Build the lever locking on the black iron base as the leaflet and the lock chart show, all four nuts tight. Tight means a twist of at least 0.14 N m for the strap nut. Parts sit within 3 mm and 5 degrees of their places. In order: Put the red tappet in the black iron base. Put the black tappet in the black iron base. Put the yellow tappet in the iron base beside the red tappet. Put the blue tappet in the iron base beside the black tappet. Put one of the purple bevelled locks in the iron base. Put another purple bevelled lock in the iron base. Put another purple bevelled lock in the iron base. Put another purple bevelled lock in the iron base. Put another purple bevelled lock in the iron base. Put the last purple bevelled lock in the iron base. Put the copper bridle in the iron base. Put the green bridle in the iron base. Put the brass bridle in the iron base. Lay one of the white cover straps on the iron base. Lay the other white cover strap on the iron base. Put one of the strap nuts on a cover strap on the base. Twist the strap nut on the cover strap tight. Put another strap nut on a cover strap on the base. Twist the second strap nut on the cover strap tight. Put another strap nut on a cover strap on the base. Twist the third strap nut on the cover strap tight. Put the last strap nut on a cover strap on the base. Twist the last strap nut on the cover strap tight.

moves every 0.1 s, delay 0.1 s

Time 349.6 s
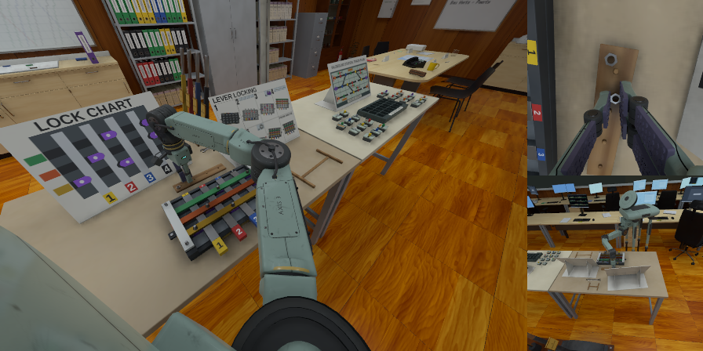C543 R421622381500600500425500566011e501571339

R499457496500466499500
R498459487500454500500
R498469477500449500500e506481496
R498482469500447500500e508485498
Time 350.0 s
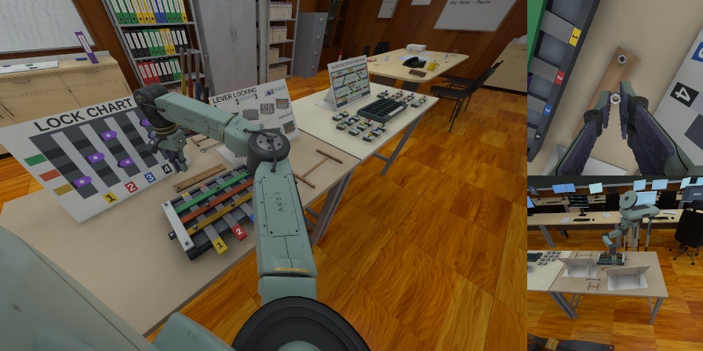C543 R420606379500600500404500529011e499563338

R497493465500447499500
R496499461499445500500
R496500461499447500500e509496499
R496501457499448500500e507492498
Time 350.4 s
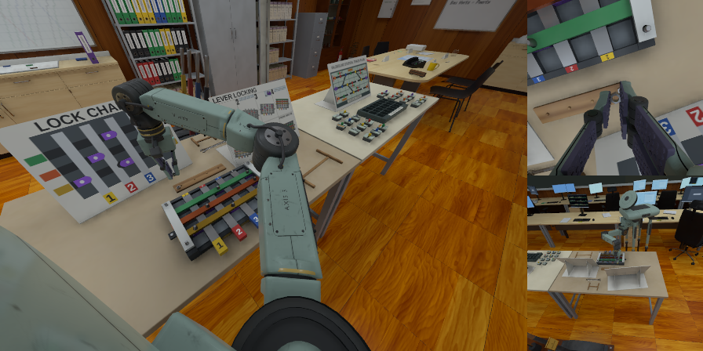C543 R419601364500600501412501453011e503560338

R496501456499452499500e504496499
R497504462499467500500
R497507472499483500500
R498506485499494500500
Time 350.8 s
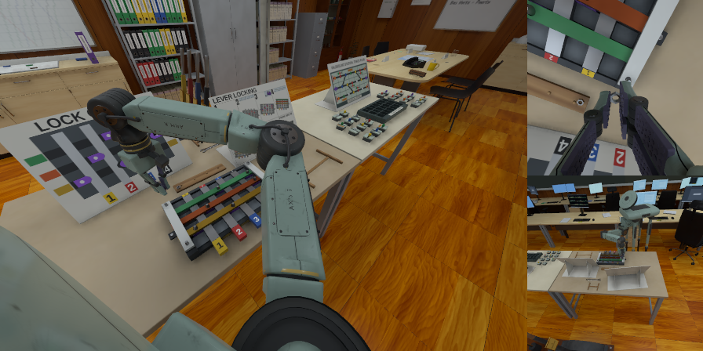C543 R418602347500600501459501409011e506558337

hold
R500500499
hold
R500502500
R500511500
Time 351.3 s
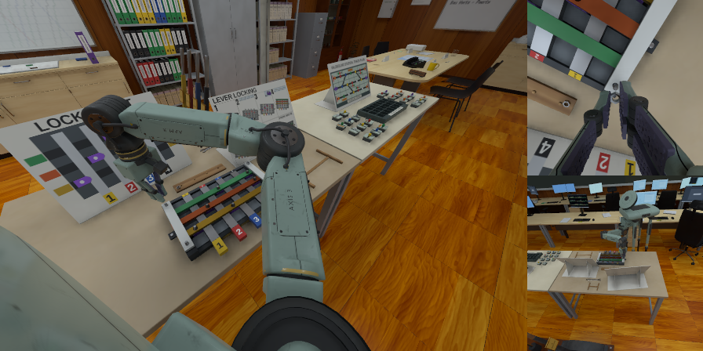C543 R417603343500600500464500407011e506559338

R500521500
R500521500
R500516500
R500508500
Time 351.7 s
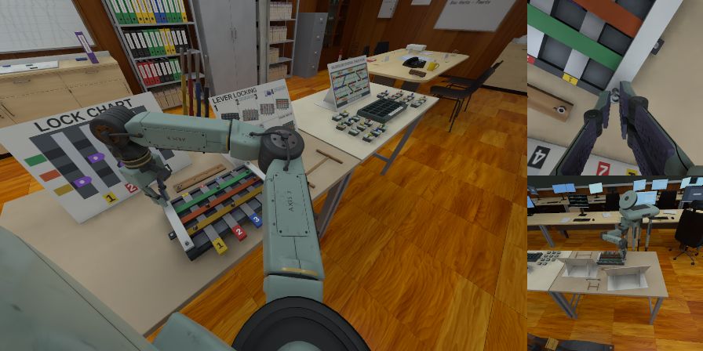C543 R417610343500600500463500407011e506562338

hold
hold
R500500500500523500500
R500500500500547500500
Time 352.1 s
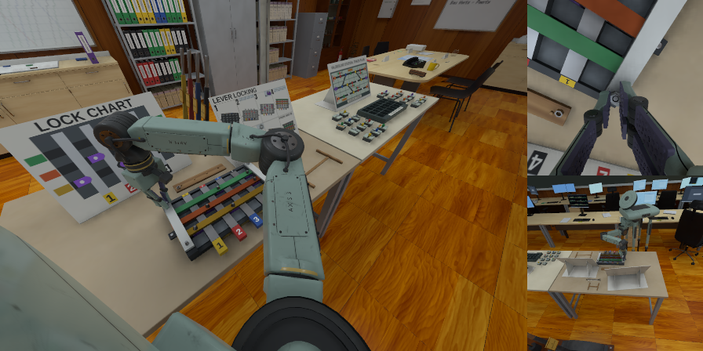C543 R417612343500600500463500407011e506563338

R500500500500557500500
R500500500500558500500
R500500500501557500500
R500500500501557500500
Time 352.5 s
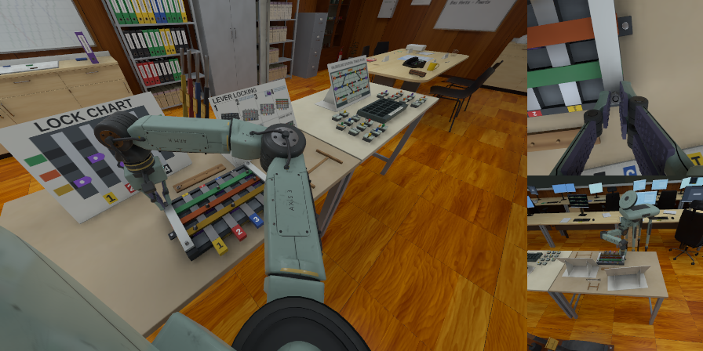C543 R417612343500600500410500457011e507560338

R500500500500559500500
R500500500500559500500
R500501500500557500500
R500501500500558500500
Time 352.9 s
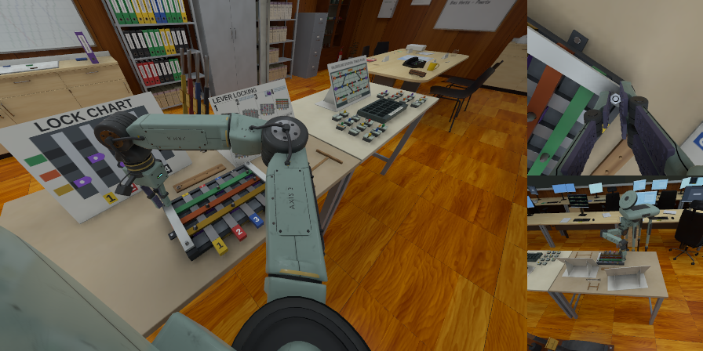C543 R417612343500600500407500537010e507555336

R499501500500557500500e499495498
R499501500500558500500e499500500
R499500500500559500500
R499500500500557500500e500500500
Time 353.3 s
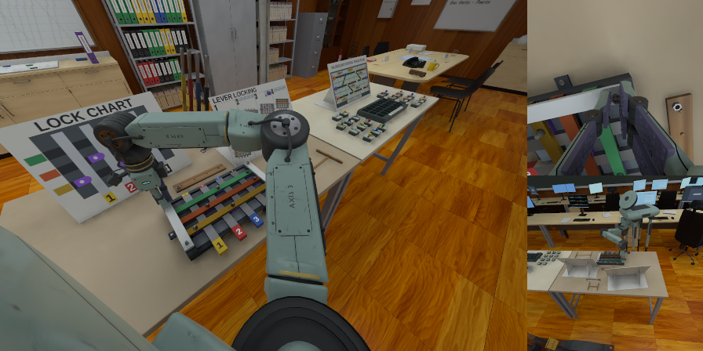C543 R417612343500600500467500594010e507552335

R500500500500557499500e499503501
R500500500500559500500
R500500500500558500500e499502501
R500500500500558499500
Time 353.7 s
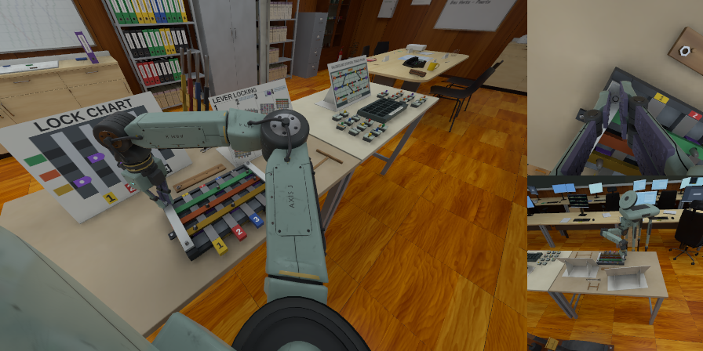C543 R417612343500600500548500588010e507551335

R500500500500558500500e499497499
R500501500500558500500e499503501
R500500500500558499500
R500500500500558500500e499498499
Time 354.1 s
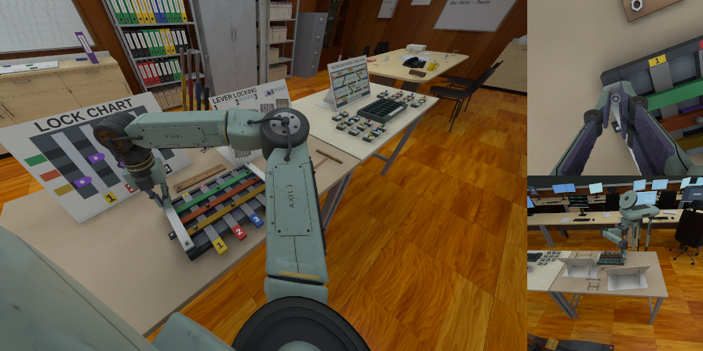C543 R417612343500600500597500523010e507551335

R500501500500558500500e500503501
R500501500500559500500
R500500500500557500500e499492497
R500500500500553500510
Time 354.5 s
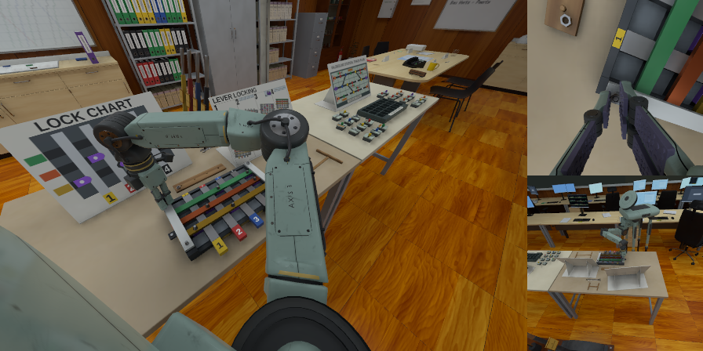C543 R417612343500600500581500442010e507550335

R500500500500534500508
R500500500500514500500
hold
R500500500500496500500
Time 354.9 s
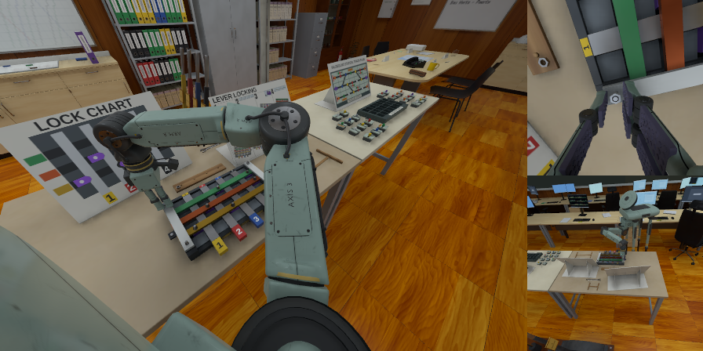C543 R417612343500600500542500409019e507547334

R500500500500475500500
R500499500500452500500
R500499500500441500500
R500500500500438500500
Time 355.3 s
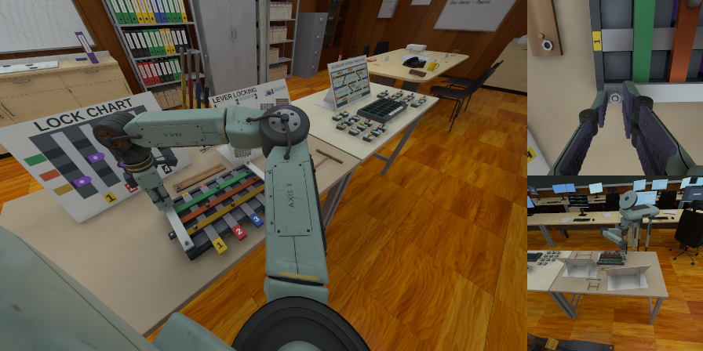C543 R417612343500600500570500429019e507549335

R500501500500438500500
R500500500500438500500
R500500500500439500500
R500500499500439500500e499514504
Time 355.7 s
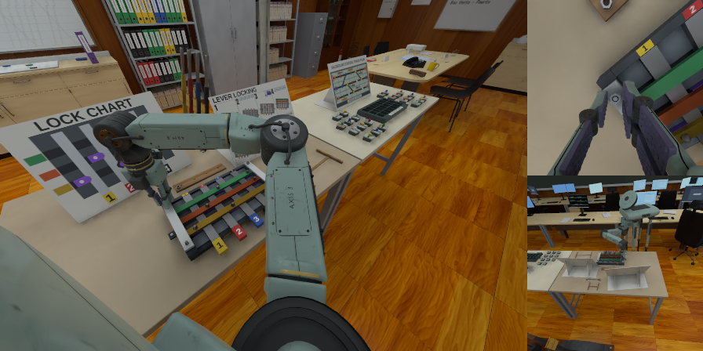C543 R417612343500600500599500511019e507555336

R500500499500437500500
R500501500500438500500
R500500500500439500500
R500500500500439500500
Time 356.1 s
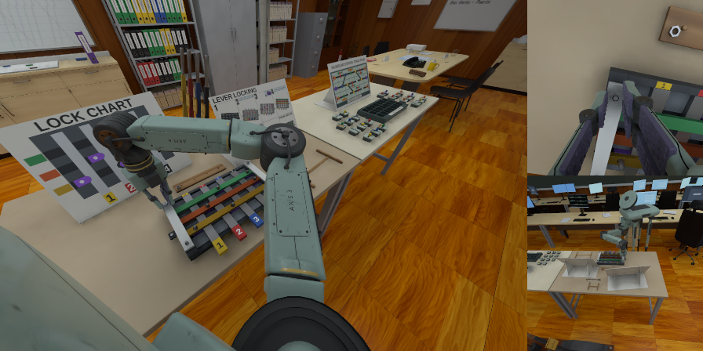C543 R417612343500600500553500585019e507561338

R500500500500438500500
R500501500500438500500e499512502
R500500500500438500500
R500500500500439500500e500500500
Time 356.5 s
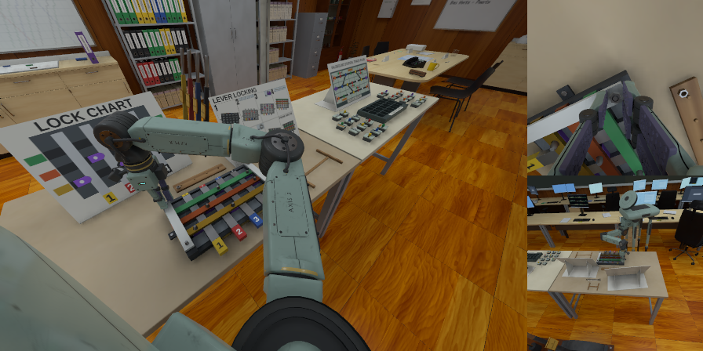C543 R417612343500600500467500594019e506565339

R500500500500438500500e501493499
R501500500500438500500
R500500500500438500500
R500500501500438500500
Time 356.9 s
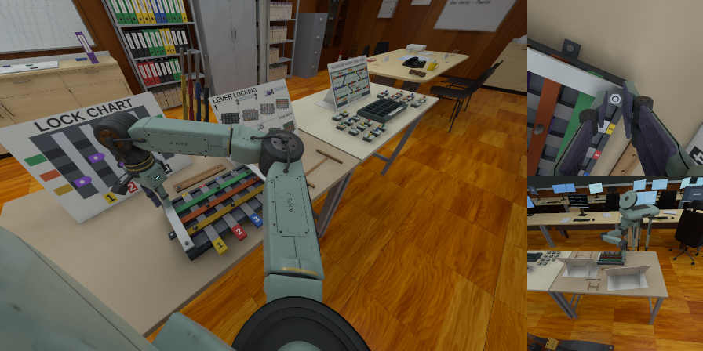C543 R417612343500600500406500534019e506565339

R500500501500439500500e500495499
R500500500500439500500
R500500500500439500500
R499500500500442500481
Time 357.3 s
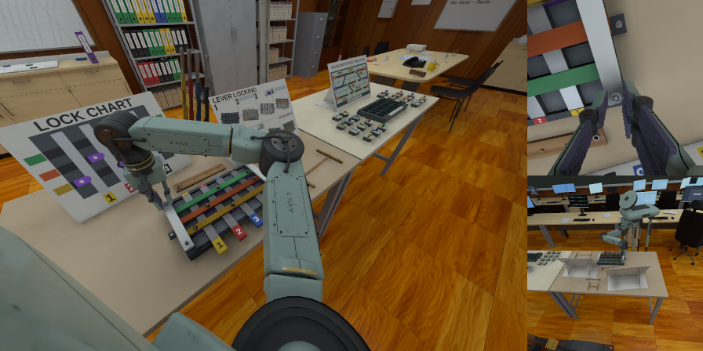C543 R417612343500600500415500447019e506565339

R500500501500464500500
R500500500500486500500
hold
hold
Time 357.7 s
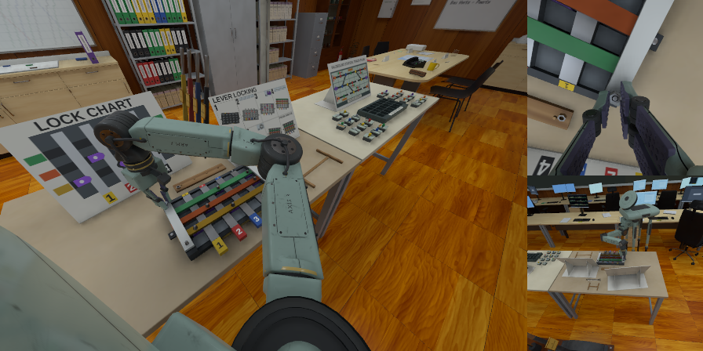C543 R417612343500600500456500410013e506567339

hold
hold
hold
R500500500500504500500
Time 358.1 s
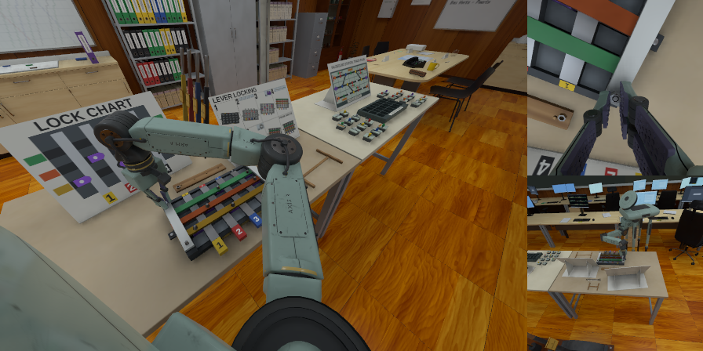C543 R417612343500600500456500410011e506567339

R500500500500525500500
R500500500500548500500
R500500500500559500500
R500500500500562500500
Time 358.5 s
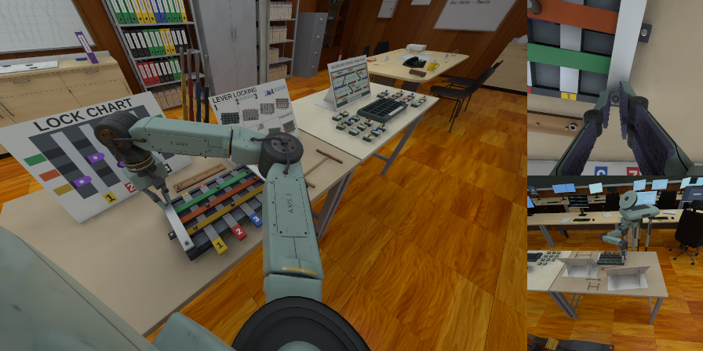C543 R417612343500600500428500431011e506566339

R500500500500561500500
R500500500500561499500
R500500500500561499500
R500500500500561500500
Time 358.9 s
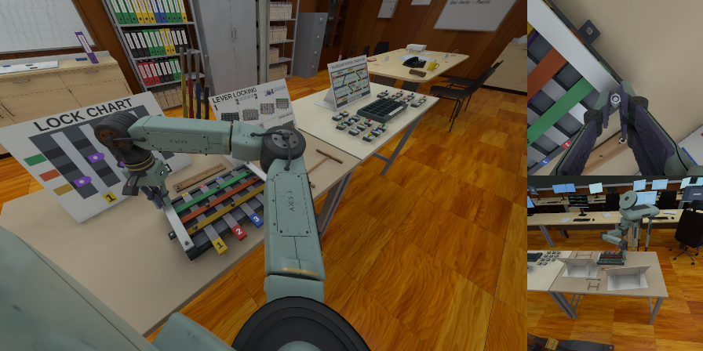C543 R417612343500600500401500514011e507561338

R500500500500561500500
R499500500500561500500
R499500500500562500500
R500500500500562499500
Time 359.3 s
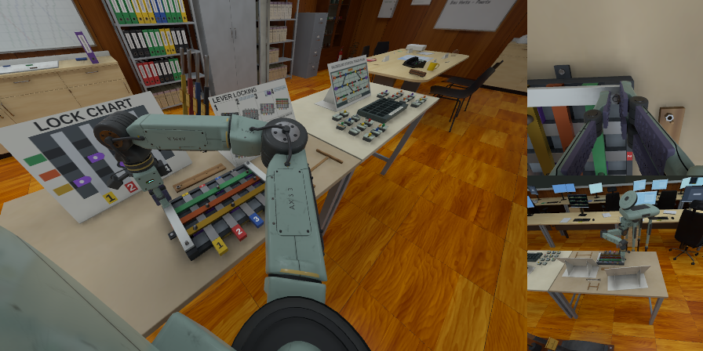C543 R417612343500600500448500586011e507556337

R500500500500562499500
R500500500500562499500e499494498
R500500500501561500500e499501501
R500500500500562500500
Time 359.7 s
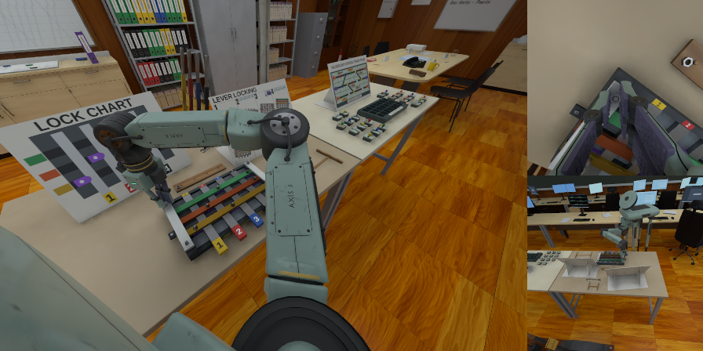C543 R417612343500600500535500594010e507551335

R500500500500562500500e499500500
R500500500500562499500e499501500
R500500500500562500500
R500500500500562500500e500500500
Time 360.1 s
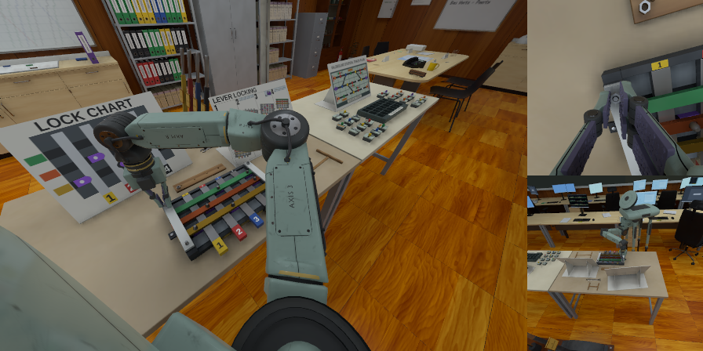C543 R417612343500600500595500532010e507551335

R500500500500563499500e499501500
R500500500500563500500e499503501
R500500500500562500500e500502501
R500500500500558500510
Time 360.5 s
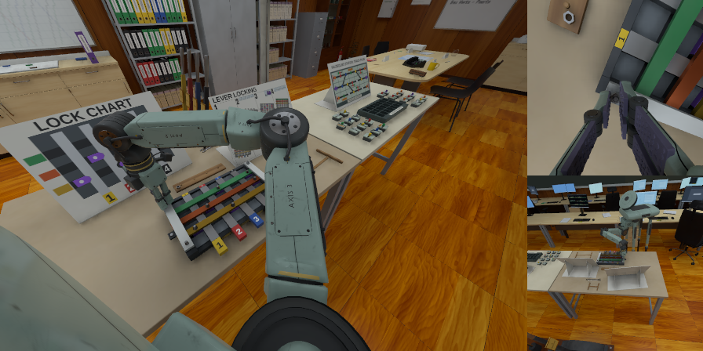C543 R417612343500600500584500446010e507551335

R500500500500536500508
R500500500500515500500
hold
hold
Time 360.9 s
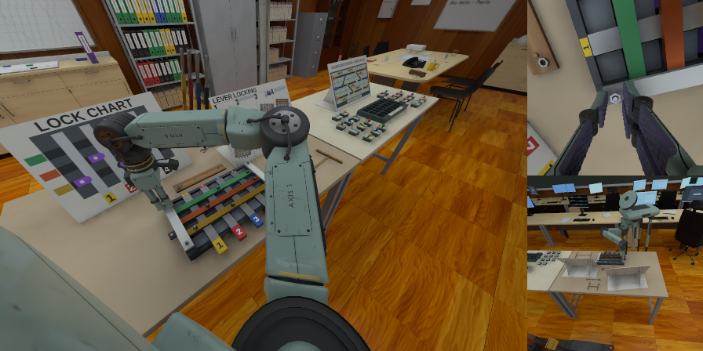C543 R417612343500600500542500409019e507549335

hold
R500500500500475500500
R500500500500450500500
R500500500500439500500
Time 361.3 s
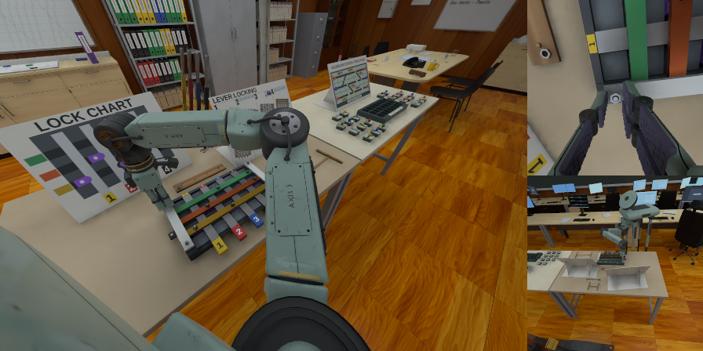C543 R417612343500600500562500421019e507550335

R500500500500438500500e499516505
R500500499500438500500
R500500500500438500500
R500500500500439500500
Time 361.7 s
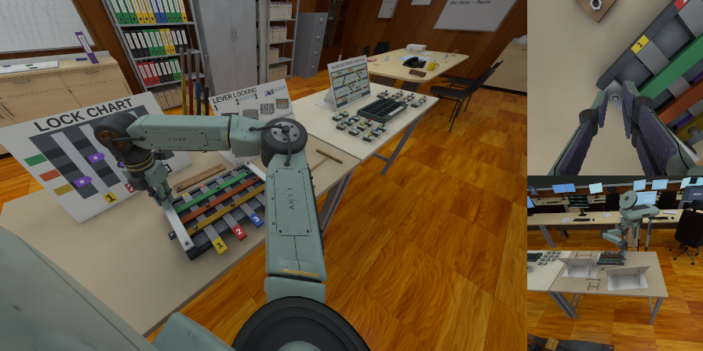C543 R417612343500600500600500499019e507557337

R500500500500438500500
R500500499500439500500
R500500499500438500500e498514503
R500501500500437500500
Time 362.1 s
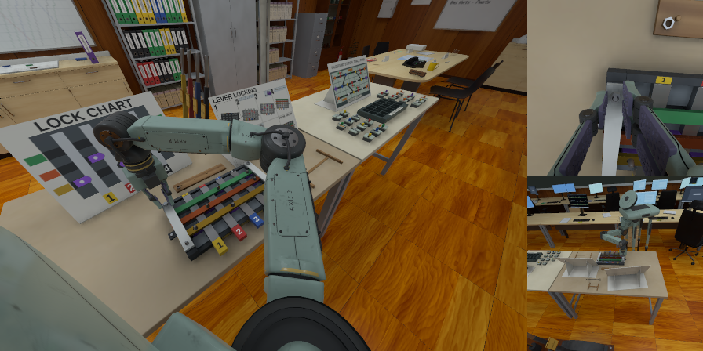C543 R417612343500600500563500578019e507561338

R500500500500438500500
R500500500500439500500
R500500500500437500500
R500500500500438500500e501495499
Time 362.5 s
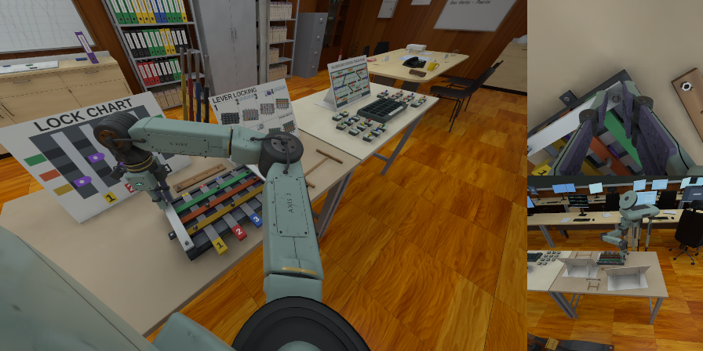C543 R417612343500600500479500598019e506566339

R500500500500437500500
R501500500500439500500
R500500500500439500500
R500500501500438500500e500500500
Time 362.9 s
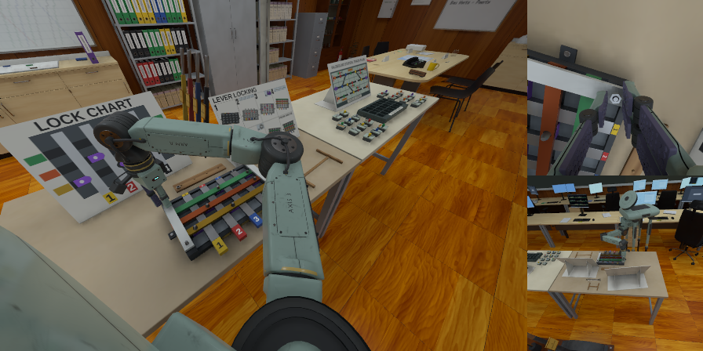C543 R417612343500600500410500543019e506566339

R500500500500439500500e500493499
R500500501500438500500
R500500500500439500500
R500500500500438500500
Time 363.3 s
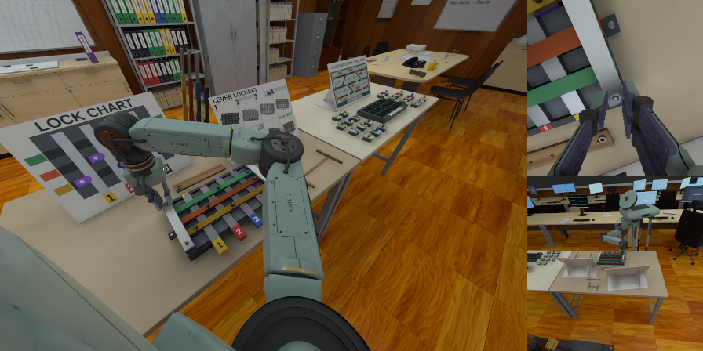C543 R417612343500600500409500458019e506565339

R500500500500442500481
R499500500500463500500
hold
R500500500
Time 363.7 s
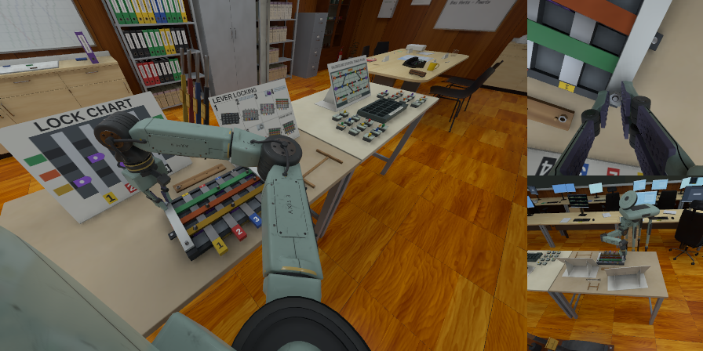C543 R417612343500600500455500411013e506568339

R500500500500500500500
hold
hold
hold
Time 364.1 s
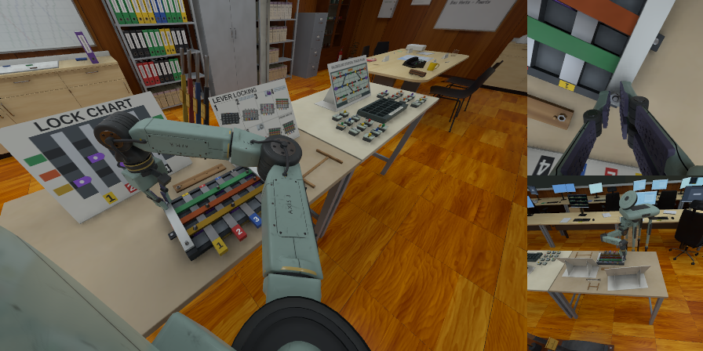C543 R417612343500600500456500410011e506568339

R500500500500504500500
R500500500500525500500
R500500500500548500500
R500500500500560500500
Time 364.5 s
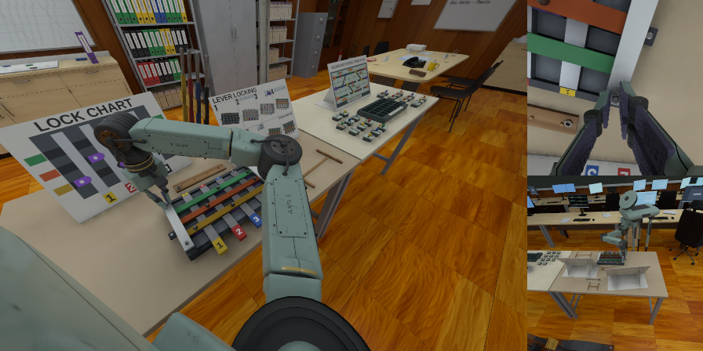C543 R417612343500600500435500424011e506568339

R500500500500561500500
R500500500500561500500
R500500499500561500500
R500500500500561500500
